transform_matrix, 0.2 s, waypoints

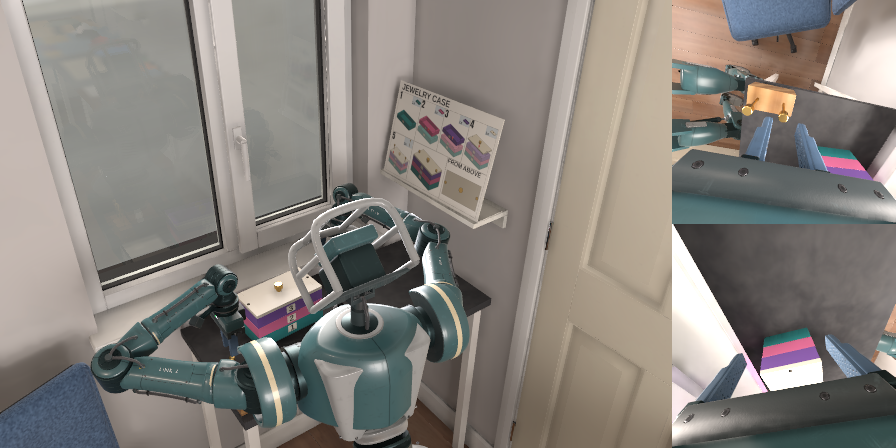R 574 -185 164, -5 27 -96, -98 -18 0, 110. L 324 217 167, 0 1 -100, 99 12 0, 33. Base. Camera -859 457 1240, 78 -36 -52, -43 -90 -2
right matrix: 0.169 -0.984 -0.050 0.574 -0.948 -0.176 0.266 -0.185 -0.271 0.002 -0.963 0.164; gripper: 0.110
left matrix: -0.123 0.992 -0.002 0.324 0.992 0.123 0.008 0.217 0.008 -0.001 -1.000 0.167; gripper: 0.033
base: 0.000 0.000 0.000

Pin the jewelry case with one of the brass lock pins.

right matrix: 0.166 -0.985 -0.047 0.574 -0.950 -0.173 0.259 -0.185 -0.263 0.001 -0.965 0.164
left matrix: -0.127 0.992 -0.001 0.324 0.992 0.127 0.008 0.218 0.008 0.000 -1.000 0.157; gripper: 0.032
base: 0.000 0.001 0.000
